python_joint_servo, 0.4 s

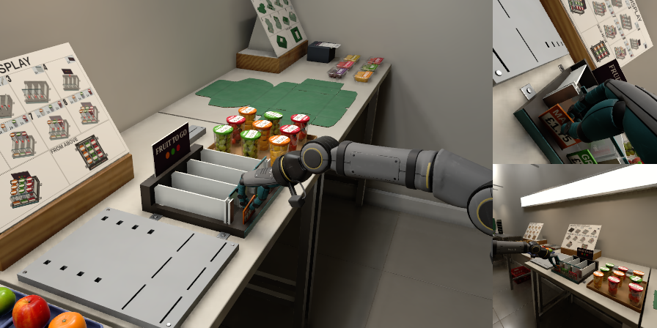R joints 12 16 0 82 8 30 -25, 619 -92 856, 26 -18 -95, 97 10 24, 0, tips 12 33 105, 18 46 105, 4 45 106. Torso joints 259. Base. Camera 263 727 1401, 36 -82 -45, -91 -41 2
arm.servo_j([0.203, 0.284, 0.008, 1.427, 0.139, 0.528, -0.437])
arm.gripper.move(0.000)
arm.move_thumb(0.012, 0.033, 0.105)
arm.move_index(0.018, 0.046, 0.105)
arm.move_middle(0.004, 0.045, 0.106)
torso.move(0.259)
base.move(0.000, 0.000, 0.000)

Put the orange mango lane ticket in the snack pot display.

arm.servo_j([0.348, 0.322, 0.103, 1.400, 0.379, 0.569, -0.616])
arm.move_thumb(0.012, 0.037, 0.104)
arm.move_index(0.018, 0.045, 0.105)
arm.move_middle(0.004, 0.043, 0.105)
